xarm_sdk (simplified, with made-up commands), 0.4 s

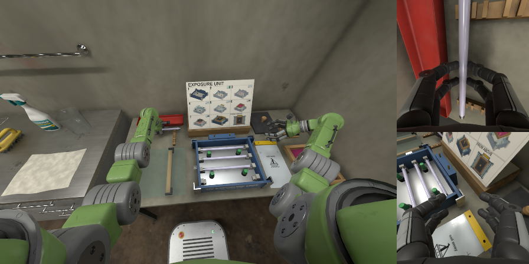R 565 -456 170, 38 66 -64, 86 -50 0, 62, tips 18 -39 146, 18 39 147, -18 39 147, -18 -39 147. L 753 219 28, 37 1 -93, -93 0 -37, 11, tips 19 13 146, 18 -13 145, -18 -13 146, -18 14 145. Base. Camera 112 -8 768, 63 -5 -78, -8 -100 0
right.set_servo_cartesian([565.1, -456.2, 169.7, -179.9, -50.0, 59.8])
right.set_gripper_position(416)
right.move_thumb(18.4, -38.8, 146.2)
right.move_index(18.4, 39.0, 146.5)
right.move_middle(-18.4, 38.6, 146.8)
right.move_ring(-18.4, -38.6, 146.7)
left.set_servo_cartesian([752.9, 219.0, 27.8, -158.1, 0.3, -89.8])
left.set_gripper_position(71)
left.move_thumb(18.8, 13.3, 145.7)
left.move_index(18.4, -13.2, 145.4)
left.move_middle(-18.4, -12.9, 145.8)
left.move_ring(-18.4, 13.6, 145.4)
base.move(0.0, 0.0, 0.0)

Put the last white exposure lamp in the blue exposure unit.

right.set_servo_cartesian([564.8, -456.2, 169.9, -179.9, -50.0, 59.8])
right.set_gripper_position(419)
right.move_thumb(18.4, -38.5, 146.2)
right.move_index(18.4, 38.7, 146.5)
right.move_middle(-18.4, 38.9, 146.8)
right.move_ring(-18.4, -38.8, 146.7)
left.set_servo_cartesian([719.3, 219.0, 71.4, -160.2, -0.2, -89.8])
left.set_gripper_position(0)
left.move_thumb(18.7, 1.7, 140.9)
left.move_index(18.4, 3.6, 137.9)
left.move_middle(-18.4, 4.7, 138.2)
left.move_ring(-18.4, -3.2, 138.1)
